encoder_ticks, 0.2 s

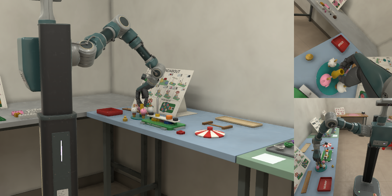R joints 128 43 117 94 -100 -70 -151, 281 -567 80, 1 -1 -100, 92 39 0, 13, tips 13 31 124, 25 61 126, 6 57 124, -10 43 56, -22 41 51. Torso joints 655. Base. Camera -1556 307 424, 89 -44 -15, -44 -90 0
3506,2540,3384,3117,905,1254,327,13,13,31,124,25,61,126,6,57,124,-10,43,56,-22,41,51,655,0,0,2048

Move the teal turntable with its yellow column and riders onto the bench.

3505,2539,3385,3118,906,1256,327,16,13,30,124,24,62,126,6,60,124,-10,42,56,-21,41,51,655,0,0,2048
